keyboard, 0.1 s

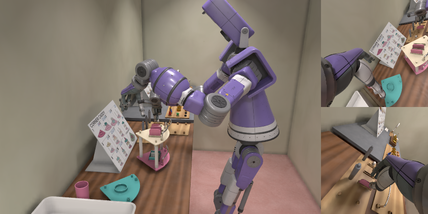R -43 695 1805, 0 100 0, 13 0 99, 18, tips 15 30 125, 24 63 125, 7 63 125, -10 40 66. L -120 393 1119, -1 100 0, 73 0 -68, 96, tips 15 12 123, 24 -105 124, 6 -106 125, -10 -41 66. Base. Camera 1566, 0 32 95, 100 1 0

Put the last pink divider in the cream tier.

R> f6
